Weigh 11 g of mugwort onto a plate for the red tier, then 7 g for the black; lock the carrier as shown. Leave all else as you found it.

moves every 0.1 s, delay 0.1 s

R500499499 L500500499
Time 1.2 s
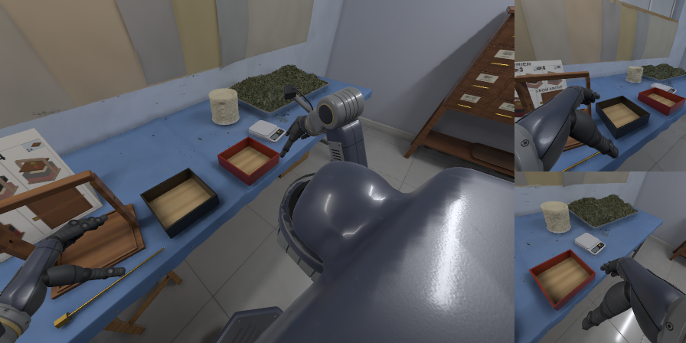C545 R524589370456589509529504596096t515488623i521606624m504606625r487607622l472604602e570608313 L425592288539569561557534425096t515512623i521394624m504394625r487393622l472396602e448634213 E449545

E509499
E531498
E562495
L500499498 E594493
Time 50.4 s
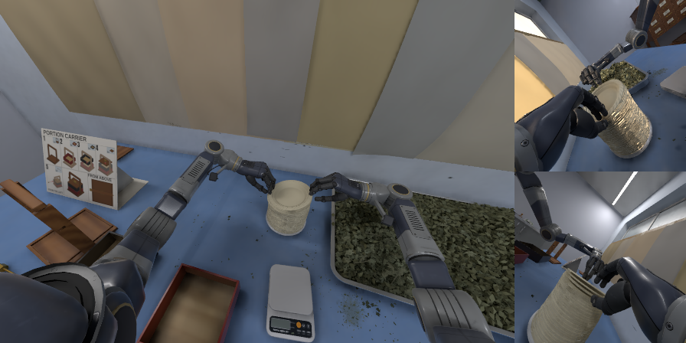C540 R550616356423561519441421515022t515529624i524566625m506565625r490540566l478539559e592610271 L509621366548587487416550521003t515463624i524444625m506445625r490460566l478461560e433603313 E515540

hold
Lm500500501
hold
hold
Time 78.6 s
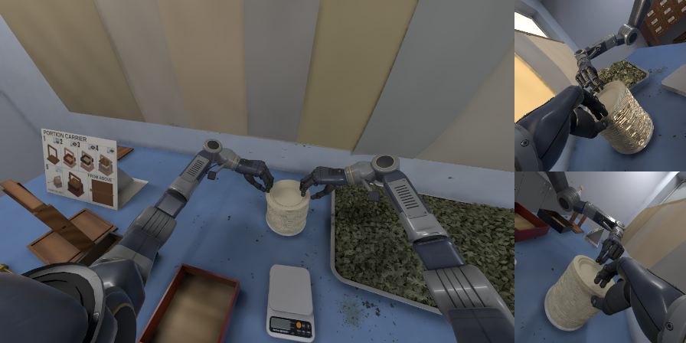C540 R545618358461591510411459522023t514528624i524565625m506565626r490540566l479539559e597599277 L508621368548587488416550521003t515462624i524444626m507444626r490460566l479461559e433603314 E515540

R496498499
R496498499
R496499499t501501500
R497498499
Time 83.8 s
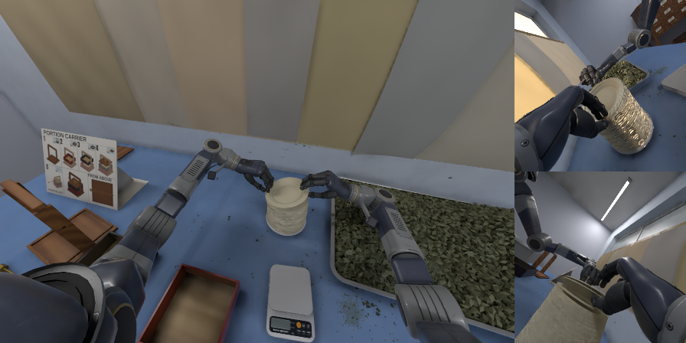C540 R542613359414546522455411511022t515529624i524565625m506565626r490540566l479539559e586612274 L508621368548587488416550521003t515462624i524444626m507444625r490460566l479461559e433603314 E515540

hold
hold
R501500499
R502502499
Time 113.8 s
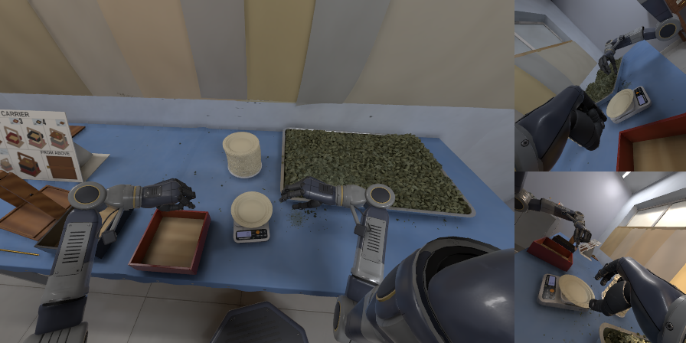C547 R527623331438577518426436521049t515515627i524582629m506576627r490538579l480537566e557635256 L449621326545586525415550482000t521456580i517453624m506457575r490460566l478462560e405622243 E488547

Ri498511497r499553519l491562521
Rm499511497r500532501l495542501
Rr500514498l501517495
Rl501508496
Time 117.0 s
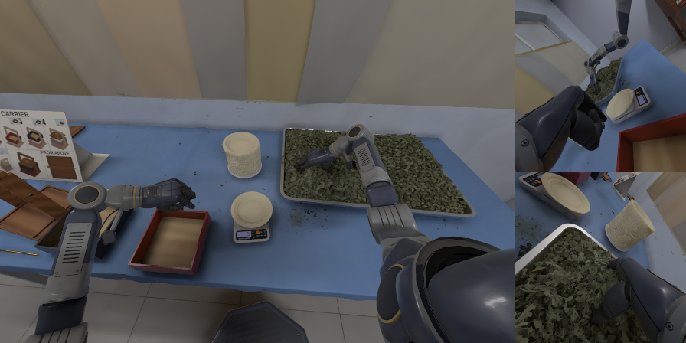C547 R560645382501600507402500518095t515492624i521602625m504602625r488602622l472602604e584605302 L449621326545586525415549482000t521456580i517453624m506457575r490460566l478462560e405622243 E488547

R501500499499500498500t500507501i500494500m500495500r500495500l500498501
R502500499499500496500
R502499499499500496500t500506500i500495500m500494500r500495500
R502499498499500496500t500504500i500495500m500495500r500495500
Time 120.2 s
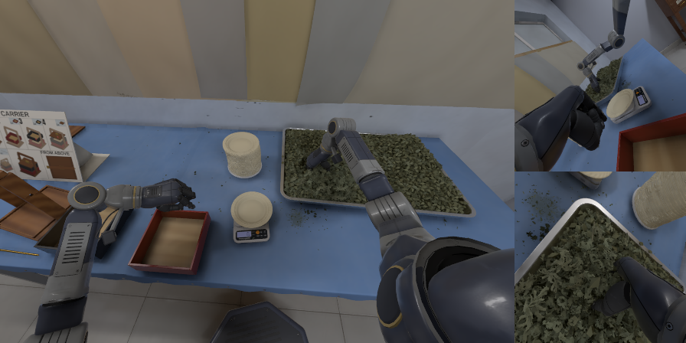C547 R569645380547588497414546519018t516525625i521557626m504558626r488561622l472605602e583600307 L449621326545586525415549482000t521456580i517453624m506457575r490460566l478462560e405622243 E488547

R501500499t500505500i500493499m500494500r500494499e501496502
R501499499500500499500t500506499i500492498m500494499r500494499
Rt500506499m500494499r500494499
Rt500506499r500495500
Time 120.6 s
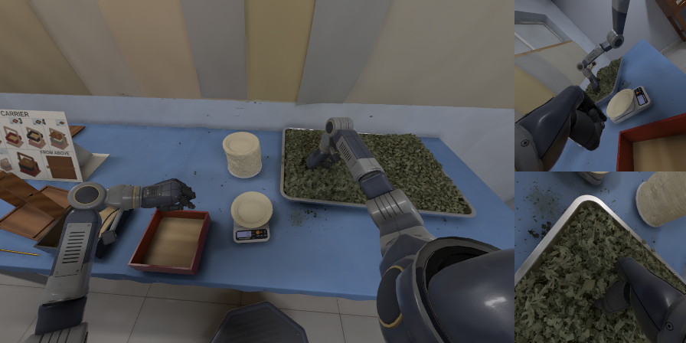C547 R569645380550586497415550519005t515530625i521549625m504551626r487554622l472605602e584599307 L449621326545586525415550482000t521456580i517453624m506457575r490460566l478462560e405622243 E488547

Rt500505500r500495500
R500500499r500496500
Rt500505500
R500499499t500506500
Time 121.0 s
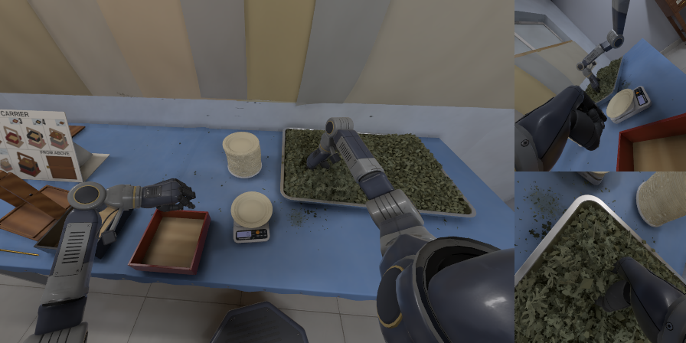C547 R570645380550586497415550519000t515533625i522548625m504547625r487549622l472605602e584599307 L449621326545586525415549482000t521456580i517453624m506457575r490460566l478462560e405622243 E488547

R500492499t500507499
R500482499t500508499
R501477499t500508499
R500477499t501508499
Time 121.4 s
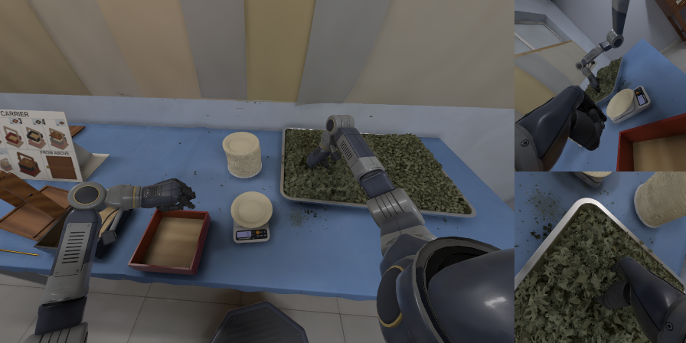C547 R569642380550586497415550519000t514537625i522548625m504547625r487548622l472605602e584598308 L449621326545586525415549482000t521456580i517453624m506457575r490460566l478462560e405622243 E488547

R500477499t502508497i499495498m500498499
R499477500t503518493i498490496m500496498l500499501
R499478499t504527487i497484493m501493496
R499478499t505530485i497482491m501492495l500499501
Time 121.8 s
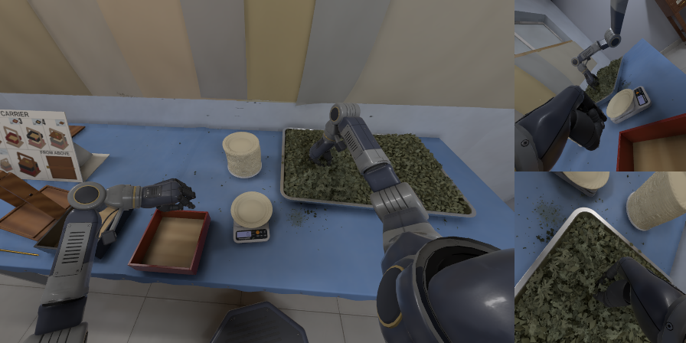C547 R570632380550586497415550519000t514541624i522549625m504547625r487547622l472604602e585594309 L449621326545586525415549482000t521456580i517453624m506457575r490460566l478462560e405622243 E488547

R497480497
R494482495m500491495
R489487493l500498501
R485491492l500498501
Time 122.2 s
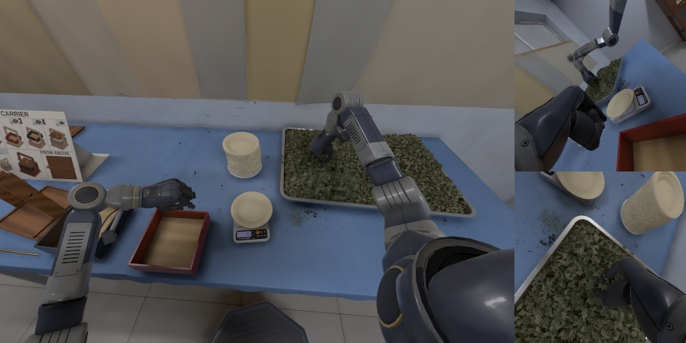C547 R568623379550586497415550519000t513545623i522547625m505548626r487547622l472602603e585591311 L449621326545586525415549482000t521456580i517453624m506457575r490460566l478462560e405622243 E488547

R482493490l500498501e498500501
R481495489l499498501
R487497493l499498501
Rl500498501
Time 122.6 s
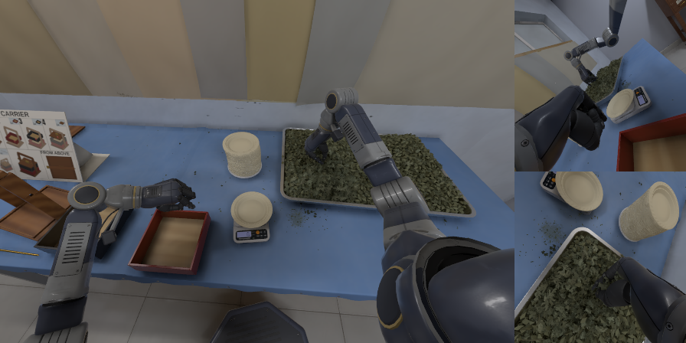C547 R561620376550586497416550519000t513545623i522547625m505548626r487547622l473598606e584592311 L449621326545586525415549482000t521456580i517453624m506457575r490460566l478462560e405622243 E488547

R500499499l500498501
Rl500498501
hold
Rl500498501
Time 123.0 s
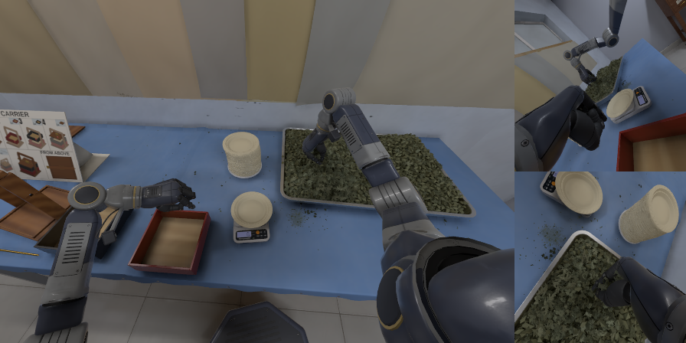C547 R559620375550586497416550519000t513545623i522548625m505548626r487547622l472595607e584592311 L449621326545586525415549482000t521456580i517453624m506457575r490460566l478462560e405622243 E488547

hold
Rl500498501
hold
Rl500498501
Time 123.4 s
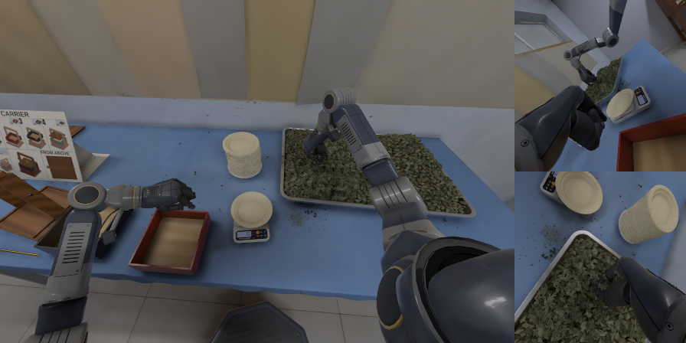C547 R560620375550586497415550519000t513545623i522548625m505548626r487547622l472593608e584592311 L449621326545586525415549482000t521456580i517453624m506457575r490460566l478462560e405622243 E488547

hold
Rl500498501
hold
hold
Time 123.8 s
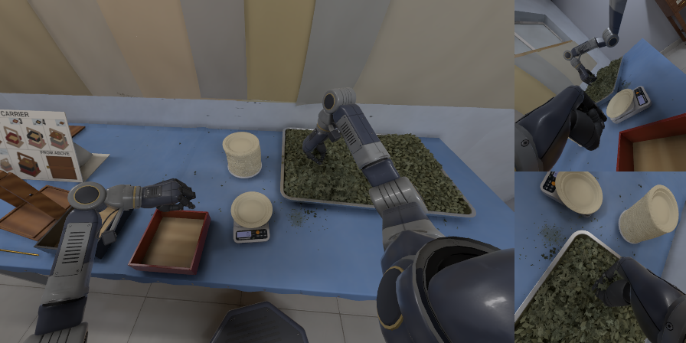C547 R560620375550586497415550519000t513545623i522548625m505548626r487547622l472591609e584592311 L449621326545586525415549482000t521456580i517453624m506457575r490460566l478462560e405622243 E488547

Rl501499500
hold
hold
hold
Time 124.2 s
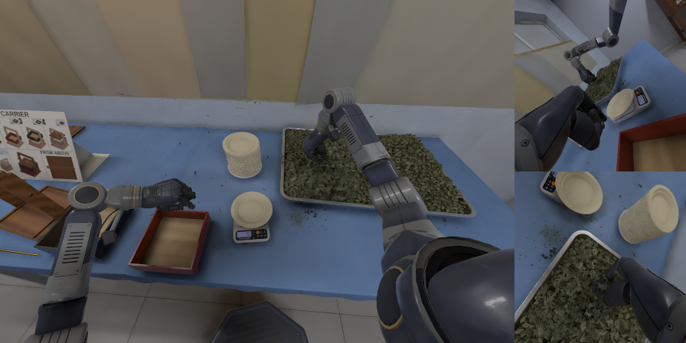C547 R560620375550586497415550519000t513545623i522548625m505548626r487547622l472587610e584592311 L449621326545586525415549482000t521456580i517453624m506457575r490460566l478462560e405622243 E488547

hold
hold
hold
hold
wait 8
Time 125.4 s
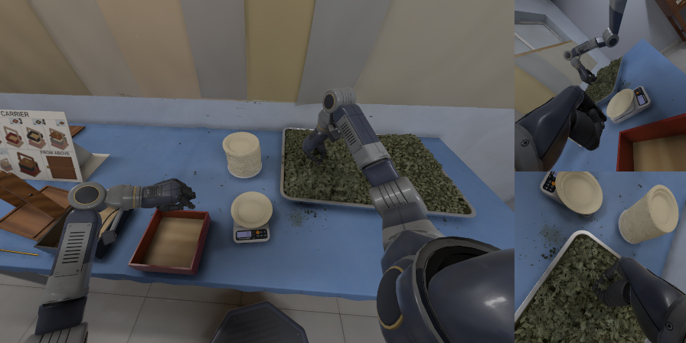C547 R560620375550586497415550519000t513545623i522548625m505548626r488546622l472586610e584592311 L449621326545586525415549482000t521456580i517453624m506457575r490460566l478462560e405622243 E488547

hold
hold
hold
hold
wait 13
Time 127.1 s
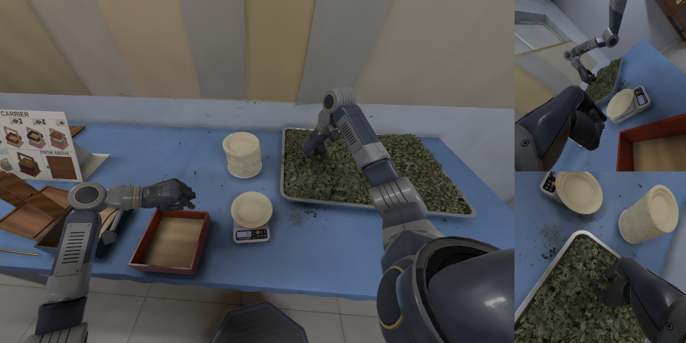C547 R560620375550586497415550519000t513545623i522548625m505548626r487546622l472587610e584592311 L449621326545586525415549482000t521456580i517453624m506457575r490460566l478462560e405622243 E488547

R488503493
R476507487
R473508485
R473508485
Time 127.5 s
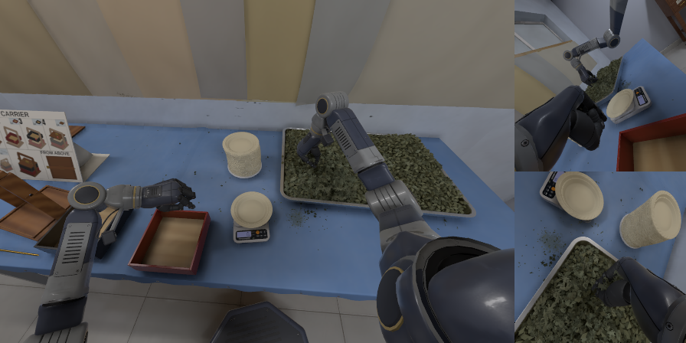C547 R553622372550586497416550519000t513545623i522548625m505548626r487547622l472587610e582594311 L449621326545586525415549482000t521456580i517453624m506457575r490460566l478462560e405622243 E488547

R473508486
R474508486
R473508486
R473508485
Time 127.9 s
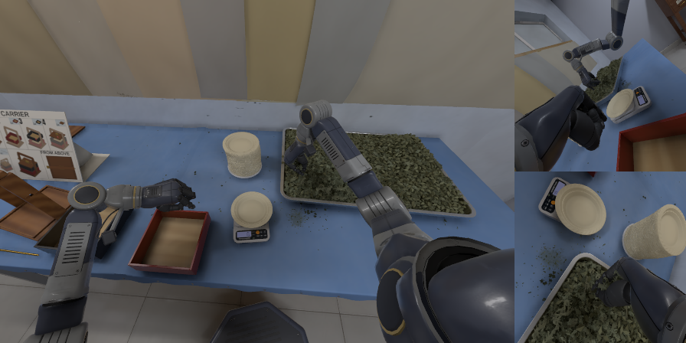C547 R541626366551586497416550519000t513545623i522548625m505548626r487547622l472587610e578599310 L449621326545586525415549482000t521456580i517453624m506457575r490460566l478462560e405622243 E488547

R473508485e491506500
R473507484
R474507483
R474507482
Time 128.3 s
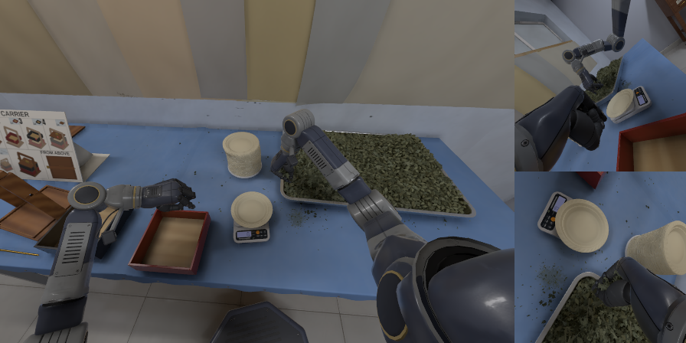C547 R529629359551586497416550519000t513545623i522548625m505548626r487547622l472587610e574603309 L449621326545586525415549482000t521456580i517453624m506457575r490460566l478462560e405622243 E488547

R473506482
R473506482
R473507482
R473506482
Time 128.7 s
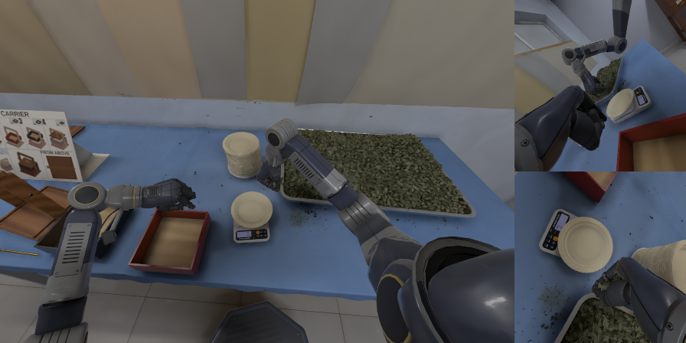C547 R517633351551586497416550519000t513545623i522548625m505548626r487547622l472587610e569606309 L449621326545586525415549482000t521456580i517453624m506457575r490460566l478462560e405622243 E488547

R473506481
R474507481
R475507483
R478507485500500501500e490502501
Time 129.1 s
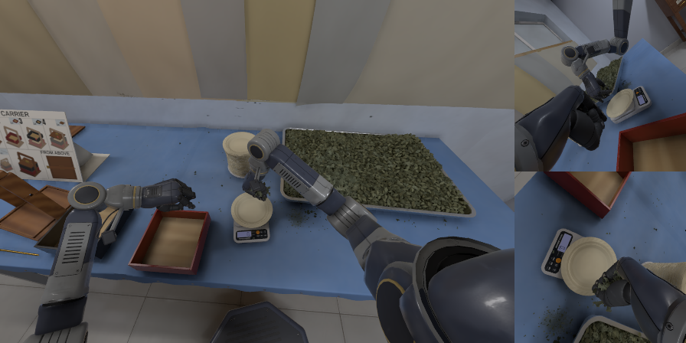C547 R505636343551586497416550519000t513545623i522548625m505548626r487547622l472587610e562609308 L449621326545586525415550482000t521456580i517453624m506457575r490460566l478462560e405622243 E488547

R484507488501500505500
R490507492502500509500
R497508495502500511500
R502509497502499512500
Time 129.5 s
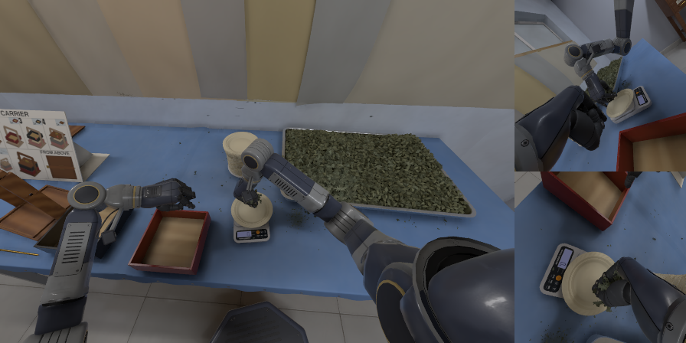C547 R498639339543590498411542519000t513545623i522548625m505548626r487547622l472587610e561612306 L449621326545586525415550482000t521456580i517453624m506457575r490460566l478462560e405622243 E488547

R503510499502499513500
R502509499502499512500
R502505499502499507500
R501501499
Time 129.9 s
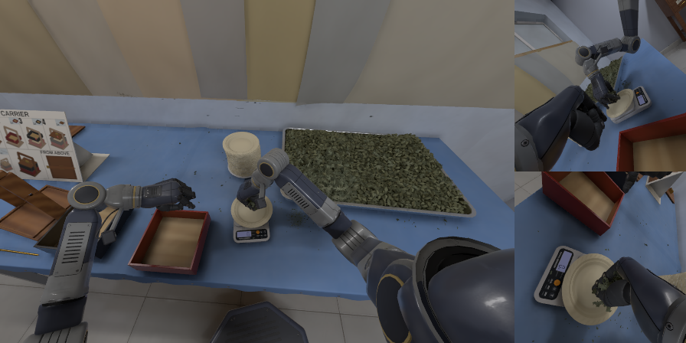C547 R498644339526597501405525519000t513545623i522548625m505548626r487547622l472587610e565619296 L449621326545586525415550482000t521456580i517453624m506457575r490460566l478462560e405622243 E488547

R500499499500500501500
hold
hold
hold
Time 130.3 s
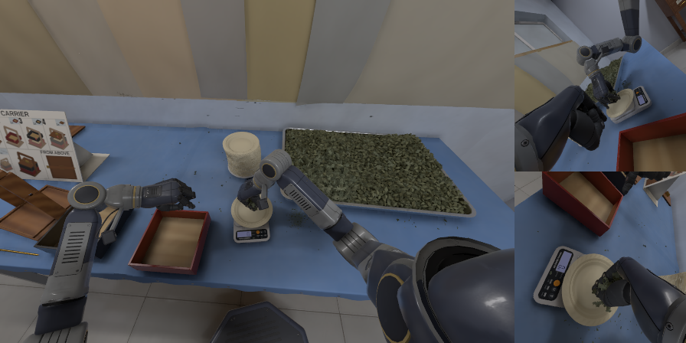C547 R498643339525597502405524519000t513545623i522548625m505548626r487547622l472587610e566620295 L449621326545586525415550482000t521456580i517453624m506457575r490460566l478462560e405622243 E488547

hold
hold
hold
hold
hold
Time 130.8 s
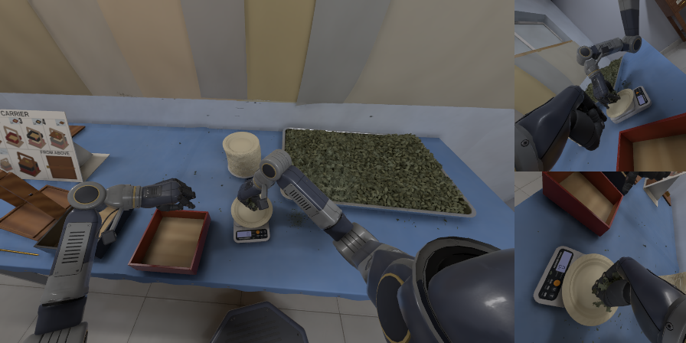C547 R498643339525597502405524519000t513545623i522548625m505548626r487547622l472587610e566620295 L449621326545586525415550482000t521456580i517453624m506457575r490460566l478462560e405622243 E488547

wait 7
Rt504518491i498490495m500496496r500504500l500497501
Rt503500498i499503499m499507500r499508501l501488501
Rt502486501i499515501m499511500r499516500l501482500
Rt501482502m500513500r500511500
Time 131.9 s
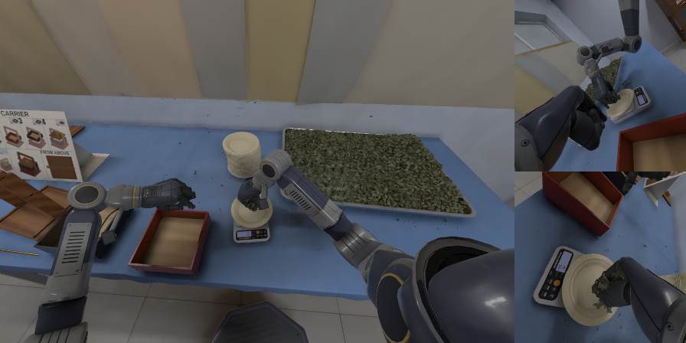C547 R498643339525597502405524519000t514546622i523549625m504551625r487550622l472583611e566620295 L449621326545586525415550482000t521456580i517453624m506457575r490460566l478462560e405622243 E488547

Rt501482503i498514500m500510500l500495499
Rt500493501i499506500r500505500l500499500
Rt500499500i500502500r500504500l500497499
Rl500497499
